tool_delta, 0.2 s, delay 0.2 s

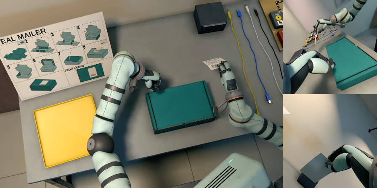R 297 1165 547, -17 53 83, -11 -85 51, 0, tips 13 39 103, 17 47 104, 3 48 104. L 44 1208 473, 7 95 -30, -92 -5 -38, 0, tips 29 -55 86, 17 -35 54, 5 -34 54. Base. Camera 2143, 0 94 35, 100 0 0

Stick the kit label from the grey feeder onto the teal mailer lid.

R551459431493501500500t501509496i501492496m500497499 L500500500t500499500i500500500m500501500 B500500500
